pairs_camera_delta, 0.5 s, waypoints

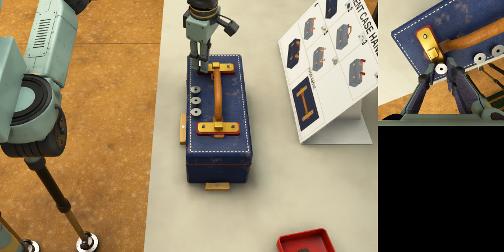R 35 -169 994, 1 62 78, -44 71 -55, 23. Base. Camera 1639, -1 -62 -78

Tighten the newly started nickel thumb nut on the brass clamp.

position x=+0 y=+0 z=+0 rotation rx=+0.3 ry=+12.9 rz=+16.2 grip=-6 | base forward=+0 left=+0 turn_left=+0.0
